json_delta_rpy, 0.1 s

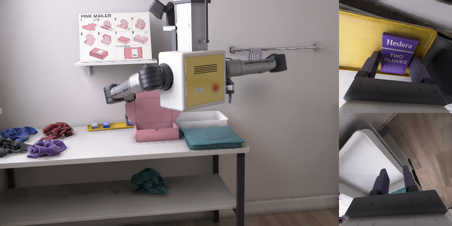R 219 -489 144, 0 0 -100, -86 -51 0, 34. L 593 -34 19, 0 0 -100, -47 -88 0, 72. Base. Camera -1405 1328 591, 75 -63 -21, -64 -76 -3

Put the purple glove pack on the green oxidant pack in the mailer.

{"left": {"position": {"x": -0.5, "y": 0.3, "z": -0.2}, "grip": 0.74}}
